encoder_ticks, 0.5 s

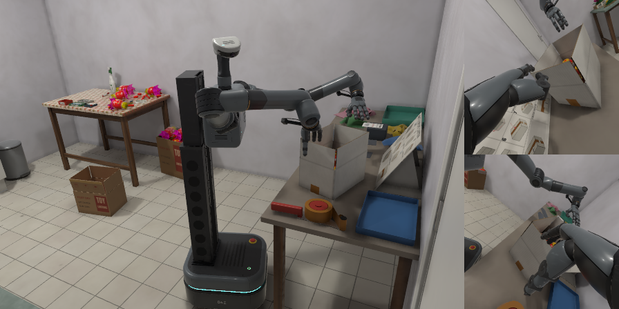R joints 25 120 -17 125 158 -55 -60, 424 -244 271, 2 14 -99, 26 96 14, 96, tips 17 -13 122, 29 106 123, 6 107 124, -18 106 121. L joints 64 30 -7 52 87 -100 -66, 684 168 231, 0 -30 -95, -1 95 -30, 48, tips 48 -83 82, 33 -142 96, 6 -153 101, -22 -144 97. Torso joints 590. Base. Camera 325 -1570 820, -15 90 -40, 99 14 -5
2337,3412,1859,3469,3850,1426,1361,96,17,-13,122,29,106,123,6,107,124,-18,106,121,2774,2389,1973,2643,3038,908,1300,48,48,-83,82,33,-142,96,6,-153,101,-22,-144,97,590,0,0,2048

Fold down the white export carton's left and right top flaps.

2332,3411,1864,3467,3849,1425,1361,96,17,-13,122,29,106,123,6,107,124,-18,107,121,2773,2389,1973,2646,3038,908,1302,49,42,-82,85,33,-142,96,6,-152,102,-22,-144,97,584,0,0,2048
